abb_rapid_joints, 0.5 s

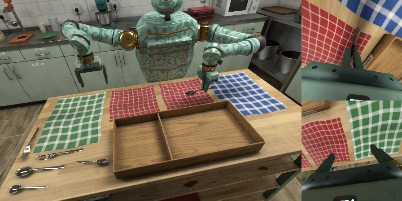R joints 43 110 -21 122 146 -110 59, 352 -449 183, 0 0 -100, 0 -100 0, 110. L joints 100 38 -86 121 128 -115 42, 426 126 82, -1 0 -100, 98 18 -1, 8. Torso joints 227. Base. Camera 1079 -279 606, -76 12 -63, 20 98 -6
T_ROB_R: MoveAbsJ [43.4,109.7,-20.7,122.2,145.5,-109.7,59.1], vmax, fine, tool0;
T_ROB_R: g_MoveTo 110.0;
T_ROB_L: MoveAbsJ [100.2,37.5,-85.5,121.1,128.0,-114.6,42.1], vmax, fine, tool0;
T_ROB_L: g_MoveTo 8.4;
Set_torso [226.9];
Set_base [0.0,0.0,0.0];

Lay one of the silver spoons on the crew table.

T_ROB_L: MoveAbsJ [94.0,28.3,-88.3,123.9,119.5,-112.5,40.8], vmax, fine, tool0;
T_ROB_L: g_MoveTo 0.3;
